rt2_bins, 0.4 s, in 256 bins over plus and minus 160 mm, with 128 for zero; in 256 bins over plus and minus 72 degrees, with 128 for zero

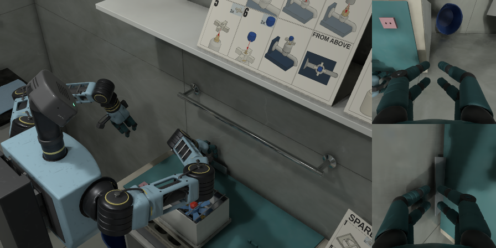R 639 -11 66, 66 -1 -75, -75 0 -66, 13, tips 19 -14 131, 19 14 131, -19 14 131, -19 -15 132. L 447 237 179, 34 0 -94, 1 100 0, 14, tips 19 15 131, 19 -15 131, -19 -15 131, -19 15 131. Camera -334 -983 1264, 53 60 -60, 72 -69 -5

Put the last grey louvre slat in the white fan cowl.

0 130 127 120 128 127 128 227 128 128 128 128 128 128 128 128 128 128 128 128 128 128 128 128 128 128 223 128 128 128 128 128 128 128 128 128 128 128 128
